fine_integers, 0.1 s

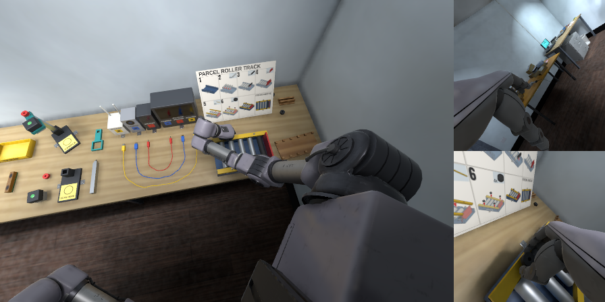R 408 -415 78, -1 0 -100, -59 -81 0, 26, tips 15 25 124, 22 65 126, 5 66 126, -12 43 56, -28 40 50. L 436 495 297, -26 37 -89, 11 -91 -41, 96, tips 15 12 123, 26 -105 124, 5 -106 125, -16 -106 122, -40 -102 103. Base. Head -60 68. Camera 189 -49 924, 19 -32 -93, -87 -50 0
40847,-41504,7834,29862,-9732,-106,2598,1476,2459,12389,2207,6515,12566,500,6598,12554,-1175,4257,5574,-2782,4046,5045,43610,49531,29679,-27058,-2207,3279,9600,1502,1200,12308,2592,-10543,12444,500,-10619,12530,-1612,-10640,12166,-3973,-10203,10318,0,0,0,-10467,11863

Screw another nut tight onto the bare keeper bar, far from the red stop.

40798,-41422,7834,31283,-2627,-100,3245,1476,2059,12389,2207,6914,12566,500,6998,12554,-1164,4261,5567,-2761,4054,5039,43575,49530,29664,-27056,-2205,3279,9600,1500,1194,12310,2592,-10539,12445,500,-10616,12531,-1612,-10639,12166,-3972,-10202,10319,-8,0,-2,-10464,11863
